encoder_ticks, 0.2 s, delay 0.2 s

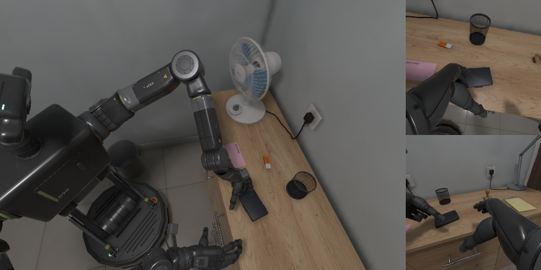R joints 84 18 -88 89 -148 31 -81, 577 147 100, 6 73 -68, 95 18 26, 96, tips 15 -12 123, 21 106 124, 4 106 125, -13 107 122, -28 104 102. L joints -44 133 31 107 68 -45 154, 576 302 75, 43 -47 -77, -32 -88 36, 72, tips 15 12 123, 15 -106 124, 6 -44 75, -10 -40 66, -21 -39 60. Torso joints 211. Camera 585 24 845, -31 47 -83, 83 56 0
3003,2250,1047,3063,359,2395,1121,96,15,-12,123,21,106,124,4,106,125,-13,107,122,-28,104,102,1542,3560,2403,3265,2825,1531,3803,72,15,12,123,15,-106,124,6,-44,75,-10,-40,66,-21,-39,60,211

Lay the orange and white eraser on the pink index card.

3002,2251,1047,3063,360,2395,1121,96,15,-12,123,21,106,124,4,106,125,-13,107,122,-28,104,102,1552,3551,2405,3231,2843,1365,3872,72,15,12,123,15,-107,123,7,-43,75,-10,-40,66,-21,-39,60,211
